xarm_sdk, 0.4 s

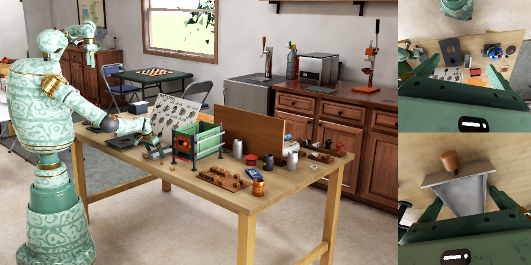R 568 -205 18, 35 12 -93, -33 95 -1, 109. L 309 170 499, 0 0 -100, 0 100 0, 110. Base. Camera -164 -2338 872, 41 86 -31, 90 -43 0
right.set_servo_cartesian([567.9, -205.1, 17.6, -179.6, 21.7, -160.8])
right.set_gripper_position(845)
left.set_servo_cartesian([309.2, 170.1, 499.0, 180.0, 0.0, 180.0])
left.set_gripper_position(850)
base.move(0.0, 0.0, 0.0)

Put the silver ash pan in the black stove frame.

right.set_servo_cartesian([567.5, -204.8, 18.5, -179.5, 21.8, -160.8])
right.set_gripper_position(613)
left.set_servo_cartesian([308.9, 170.0, 499.1, 180.0, 0.0, 180.0])
base.move(0.1, -0.1, 0.0)
